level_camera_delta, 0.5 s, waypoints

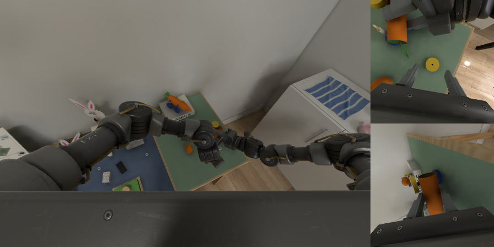R 172 728 380, -69 43 58, 34 90 -27, 40. L 145 713 239, 28 94 19, 57 0 -82, 64. Base. Head 0 58. Camera 769, 0 85 52, 100 0 0

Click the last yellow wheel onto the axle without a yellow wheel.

R500500500500500500499 L513537508 B500500500
